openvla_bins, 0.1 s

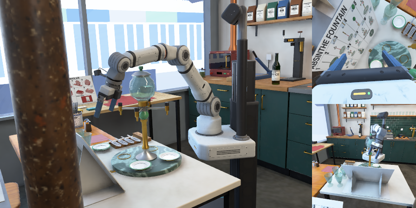R -220 31 1197, -32 89 32, 35 -20 91, 110. Base. Camera 557, -5 -98 -20

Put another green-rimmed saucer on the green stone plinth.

117 123 143 126 110 119 255 128 128 128
